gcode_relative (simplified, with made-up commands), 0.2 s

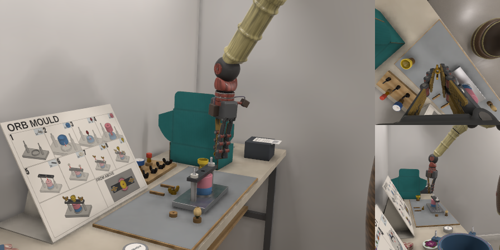R 746 11 938, 7 -1 -100, -99 13 -7, 15. Camera -197 811 1259, 80 -57 -19, -57 -82 4

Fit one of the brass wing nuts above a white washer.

G91 G1 X-19.3 Y29.8 Z24.2 A0.2 B1.1 C0.4 S8.0
